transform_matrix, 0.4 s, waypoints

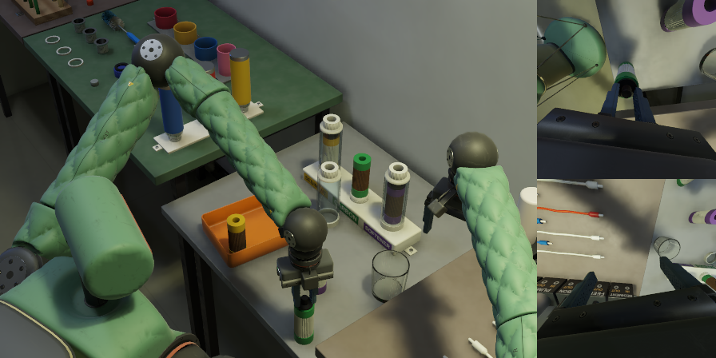R 592 -454 232, 0 0 -100, 0 100 0, 110. L 436 -203 36, 0 0 -100, 76 -65 0, 25. Camera -467 -785 1292, 61 45 -65, 58 -81 -2
right matrix: -1.000 0.000 -0.003 0.592 0.000 1.000 0.002 -0.454 0.003 0.002 -1.000 0.232; gripper: 0.110
left matrix: 0.647 0.762 0.003 0.436 0.762 -0.647 -0.001 -0.203 0.001 0.003 -1.000 0.036; gripper: 0.025

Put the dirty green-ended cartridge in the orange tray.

right matrix: -1.000 0.000 -0.003 0.592 0.000 1.000 0.002 -0.454 0.003 0.002 -1.000 0.233
left matrix: 0.647 0.762 0.003 0.438 0.762 -0.647 -0.001 -0.202 0.001 0.003 -1.000 0.056; gripper: 0.060
